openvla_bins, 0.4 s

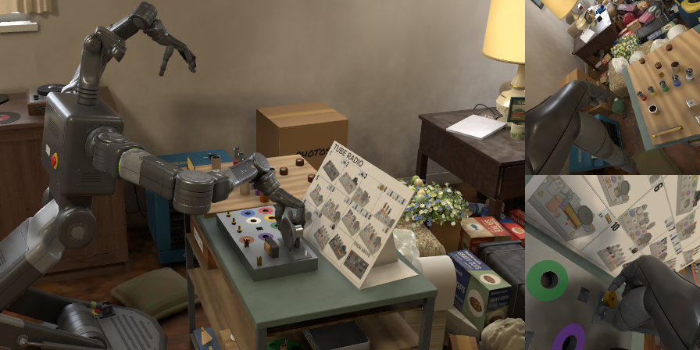R 86 170 2014, 4 100 1, 99 -4 10, 15, tips 17 26 124, 15 67 125, 7 45 69, -10 42 61, -21 40 56. L -294 -360 2379, -1 92 39, -88 18 -44, 96, tips 15 12 123, 21 -106 124, 4 -106 125, -13 -107 122, -28 -104 102. Base. Camera 1006, 1 -92 -39

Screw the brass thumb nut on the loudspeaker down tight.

128 128 128 128 128 128 16 112 134 128 142 122 128 128 128 128 128 128 128 128 128 128 128 128 128 128 128 128 255 128 128 128 128 128 128 128 128 128 128 128 128 128 128 128 128 128 128
